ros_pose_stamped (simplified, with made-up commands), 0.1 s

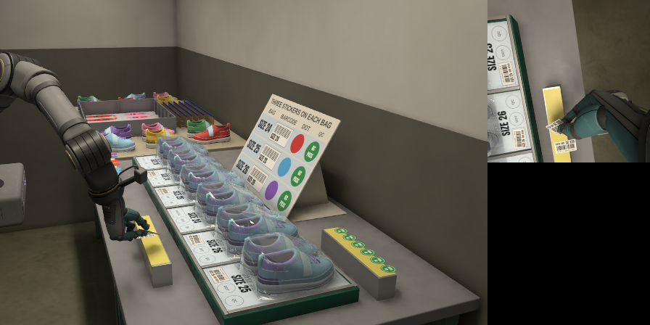R 413 -401 72, 72 46 -52, -44 -28 -85, 0, tips 12 32 105, 14 44 106, 5 36 55. Base. Camera 261 -1314 505, 36 88 -30, 93 -37 1
pose: {position: {x: 0.4133, y: -0.4011, z: 0.0722}, orientation: {x: -0.765, y: 0.418, z: -0.235, w: 0.429}}
gripper: {position: 0.0000}
thumb: {thumb_x: 0.0124, thumb_y: 0.0319, thumb_z: 0.1051}
index: {index_x: 0.0140, index_y: 0.0436, index_z: 0.1056}
middle: {middle_x: 0.0055, middle_y: 0.0364, middle_z: 0.0548}
base: {forward: 0.0000, left: 0.0000, turn_left: 0.000}

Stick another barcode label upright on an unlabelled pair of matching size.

pose: {position: {x: 0.4211, y: -0.3687, z: 0.0768}, orientation: {x: -0.839, y: 0.246, z: -0.138, w: 0.466}}
gripper: {position: 0.0129}
thumb: {thumb_x: 0.0124, thumb_y: 0.0219, thumb_z: 0.1041}
index: {index_x: 0.0120, index_y: 0.0616, index_z: 0.1036}
middle: {middle_x: 0.0055, middle_y: 0.0364, middle_z: 0.0598}
